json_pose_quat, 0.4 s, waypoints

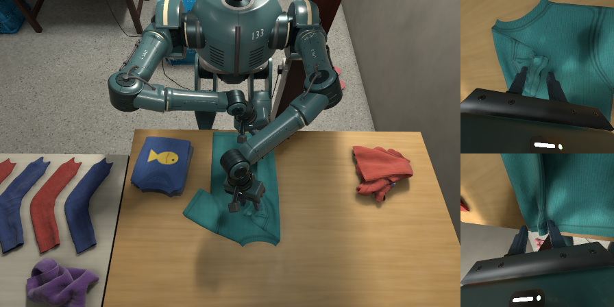R 323 98 28, -1 50 -86, -1 -86 -50, 40. L 582 42 30, 25 26 -93, -39 -85 -35, 40. Base. Camera 804 -35 859, -43 2 -90, 1 100 2
{"right": {"position": [0.323, 0.098, 0.028], "rotation": [0.261, -0.965, 0.003, 0.006], "gripper": 0.040}, "left": {"position": [0.582, 0.042, 0.030], "rotation": [0.159, -0.957, 0.222, -0.095], "gripper": 0.040}, "base": [0.000, 0.000, 0.000]}

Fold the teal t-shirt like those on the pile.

{"right": {"position": [0.324, 0.101, 0.028], "rotation": [0.174, -0.985, 0.005, 0.007]}, "left": {"position": [0.583, 0.046, 0.032], "rotation": [0.084, -0.967, 0.227, -0.083]}}
